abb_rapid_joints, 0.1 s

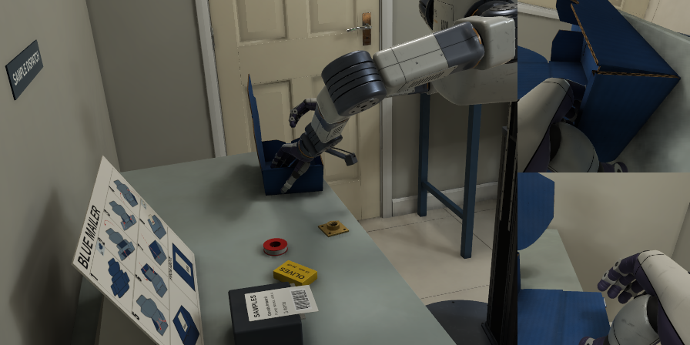R joints -31 37 14 115 41 -17 30, 464 -371 863, 56 38 -74, 82 -36 44, 56, tips 15 9 125, 21 80 125, 4 79 125, -12 79 122, -27 82 109. L joints 84 24 -124 102 8 -28 38, 530 -17 831, 58 1 -81, -2 100 0, 57, tips 15 -11 125, 21 -82 125, 4 -83 125, -13 -83 122, -27 -86 109. Torso joints 723. Base. Camera 513 1348 1440, 6 -92 -39, -100 -2 -9
T_ROB_R: MoveAbsJ [-30.8,37.0,14.2,115.2,41.4,-16.6,30.2], vmax, fine, tool0;
T_ROB_R: g_MoveTo 55.7;
T_ROB_R: Set_thumb [15.3,8.6,124.5];
T_ROB_R: Set_index [21.3,79.6,125.3];
T_ROB_R: Set_middle [3.8,79.0,125.3];
T_ROB_R: Set_ring [-12.1,78.9,121.7];
T_ROB_R: Set_little [-27.3,81.8,109.3];
T_ROB_L: MoveAbsJ [84.1,23.6,-124.1,102.5,7.9,-27.7,37.6], vmax, fine, tool0;
T_ROB_L: g_MoveTo 57.0;
T_ROB_L: Set_thumb [15.0,-10.7,124.7];
T_ROB_L: Set_index [20.7,-82.5,125.0];
T_ROB_L: Set_middle [3.7,-82.9,125.4];
T_ROB_L: Set_ring [-12.5,-83.4,121.6];
T_ROB_L: Set_little [-27.4,-85.6,109.1];
Set_torso [723.4];
Set_base [0.0,0.0,0.0];

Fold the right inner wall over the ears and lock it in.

T_ROB_R: MoveAbsJ [-33.7,40.6,14.6,113.4,44.6,-12.4,30.2], vmax, fine, tool0;
T_ROB_R: g_MoveTo 49.5;
T_ROB_R: Set_thumb [15.3,12.1,124.5];
T_ROB_R: Set_index [21.3,77.2,125.3];
T_ROB_R: Set_middle [3.8,77.6,125.3];
T_ROB_R: Set_ring [-12.1,78.1,121.7];
T_ROB_R: Set_little [-27.4,80.9,109.3];
T_ROB_L: MoveAbsJ [87.4,20.7,-127.0,100.7,15.4,-25.2,37.7], vmax, fine, tool0;
T_ROB_L: g_MoveTo 57.1;
T_ROB_L: Set_thumb [14.4,-11.3,124.7];
T_ROB_L: Set_index [20.7,-82.5,124.9];
T_ROB_L: Set_middle [3.8,-83.0,125.3];
T_ROB_L: Set_ring [-12.5,-83.6,121.6];
T_ROB_L: Set_little [-28.1,-85.1,109.1];
